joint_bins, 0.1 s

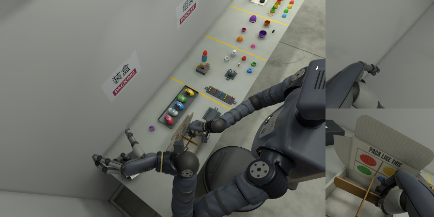R joints 20 6 -64 106 -11 -84 72, 410 95 902, 2 23 -97, 100 -3 2, 0, tips 15 41 124, 23 54 125, 6 54 125, -10 43 56, -22 42 51. L joints 44 52 7 131 10 -87 109, 509 434 1485, 99 -11 -2, -11 -97 -22, 96, tips 15 12 123, 23 -106 124, 6 -106 125, -10 -40 66, -22 -39 60. Torso joints 812. Camera 255 461 2030, 32 -33 -89, -82 -56 -9

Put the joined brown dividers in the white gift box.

125 128 127 123 123 135 132 0 128 128 128 128 128 128 128 128 128 128 128 128 128 128 128 128 128 128 128 128 128 128 255 128 128 128 128 128 128 128 128 128 128 128 128 128 128 128 128
